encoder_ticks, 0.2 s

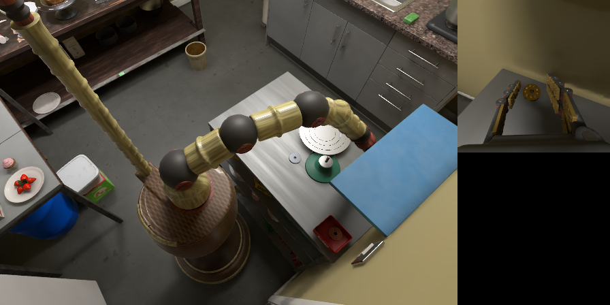R joints 30 64 12 64 88 -45 120, 676 -598 74, 4 -85 -53, -97 -16 17, 62. Torso joints 329. Base. Camera -89 -377 1146, 32 35 -88, 66 -75 -6
2389,2779,2190,2774,3054,1533,3418,62,329,0,0,2048

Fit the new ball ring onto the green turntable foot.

2395,2805,2187,2749,3048,1538,3419,70,329,0,0,2048
